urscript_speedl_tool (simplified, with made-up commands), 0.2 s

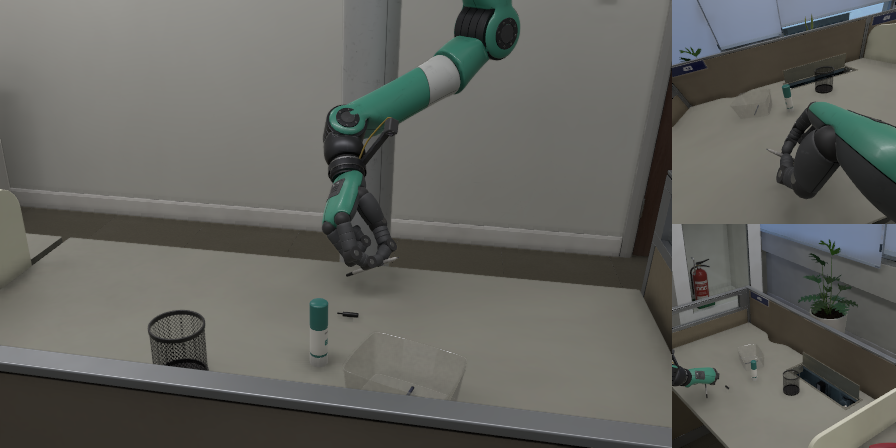R 77 473 929, 54 74 -40, -63 4 -78, 0, tips 23 48 133, 28 67 135, 9 56 78. Camera 525, 0 40 92, 100 -1 0

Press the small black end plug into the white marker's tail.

speedl(in_tool([-0.031, 0.007, 0.032, 0.20, -0.59, -0.25]), a=5)
rq_move(255)
set_thumb([0.000, 0.000, 0.000])
set_index([0.000, 0.000, 0.000])
set_middle([0.000, 0.000, 0.000])
